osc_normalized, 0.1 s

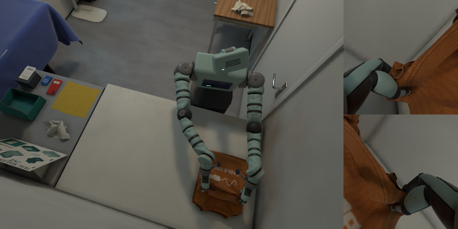R 795 -6 108, 25 2 -97, 97 7 25, 4, tips 13 24 106, 18 40 105, 3 41 106. L 822 197 107, 25 -4 -97, -96 13 -25, 3, tips 14 -26 106, 18 -42 105, 6 -42 106. Base. Camera 920 -181 1315, -41 -6 -91, -17 99 1

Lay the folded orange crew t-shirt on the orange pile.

[0.000, 0.000, 0.000, 0.000, 0.000, 0.000, 1.00, 0.000, 0.000, 0.000, 0.000, 0.000, 0.000, 0.000, 0.000, 0.000, -0.001, -0.001, 0.003, 0.000, 0.000, 0.000, 1.00, 0.000, 0.000, 0.000, 0.000, 0.000, 0.000, 0.000, 0.000, 0.000, 0.000, 0.000, 0.000]
